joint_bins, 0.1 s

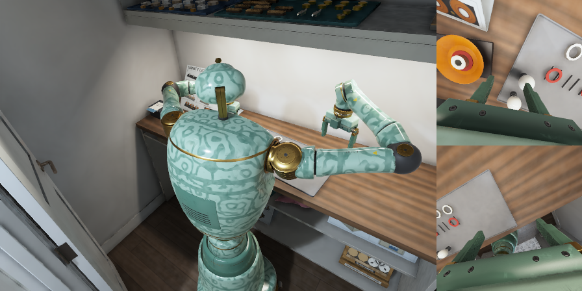R joints 127 74 -97 124 -118 129 -152, 370 -335 1087, -2 0 -100, -39 -92 1, 110. L joints 102 50 -97 106 123 -103 89, 482 242 950, -1 0 -100, 2 -100 0, 63. Torso joints 298. Base. Camera -541 -443 1772, 62 48 -63, 54 -83 -10

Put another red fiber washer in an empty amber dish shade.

128 128 128 128 128 128 128 255 129 116 127 128 128 129 135 146 128 128 128 128
